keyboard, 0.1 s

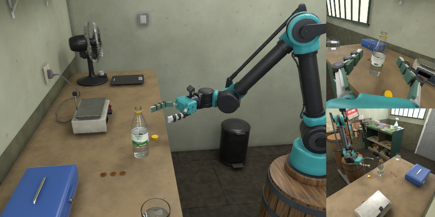R -21 506 974, -79 0 -61, -61 0 79, 100. Camera 656, -1 44 90, 100 2 0

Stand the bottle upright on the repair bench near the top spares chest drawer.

esc
